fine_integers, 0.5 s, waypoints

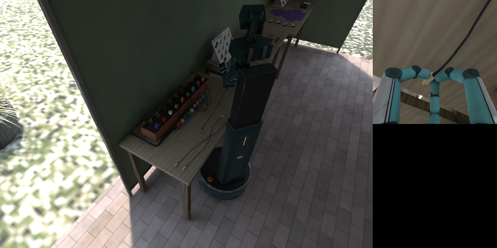R 482 -183 860, 7 -8 -99, 73 69 0, 10, tips 0 -18 137, 9 5 134, -10 6 135. Base. Camera -1005 710 2154, 65 -20 -73, -31 -95 -1
48238,-18305,86014,12057,28000,-666,1016,0,-1819,13691,857,495,13411,-1044,603,13491,0,0,0

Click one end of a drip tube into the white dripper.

48238,-18305,86019,12057,28000,-666,10,0,65,12468,-573,-322,12095,585,-314,12079,-7,0,0
